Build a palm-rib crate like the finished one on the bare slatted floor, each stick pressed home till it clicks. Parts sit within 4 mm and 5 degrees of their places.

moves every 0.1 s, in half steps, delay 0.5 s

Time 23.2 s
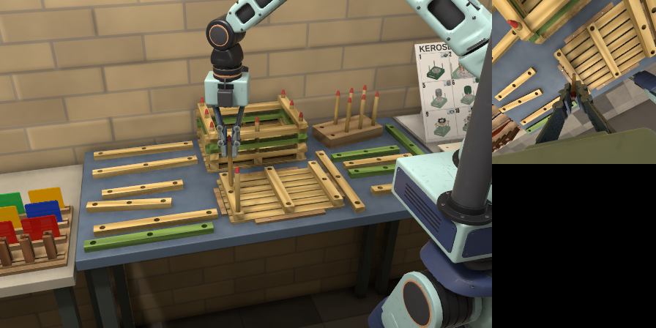C530 R484639510501600500599499489010e549519479

R500526500
R500526500
R500526500
R500522498
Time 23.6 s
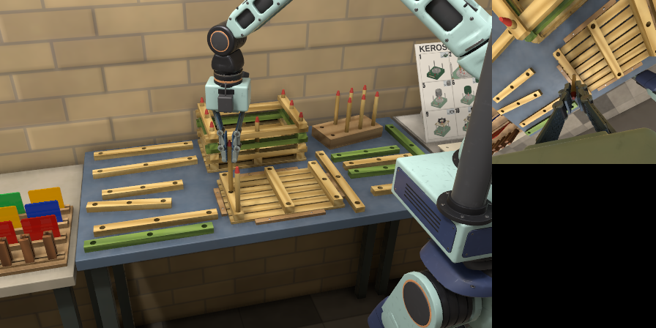C530 R484643510500600499599500488010e548520481

hold
R500506500
R500502500
hold
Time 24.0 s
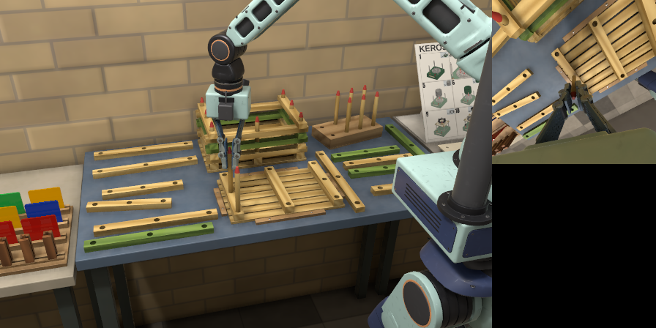C530 R484648510500600499599500488010e547523481

hold
hold
R500502500500500500523
hold
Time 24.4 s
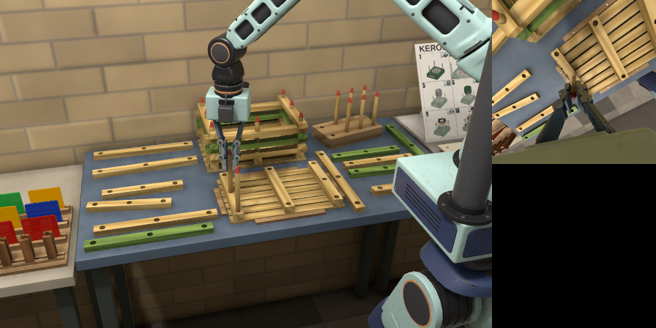C530 R484649510500600499599500488010e546523481

hold
hold
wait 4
R500486500
R500464500
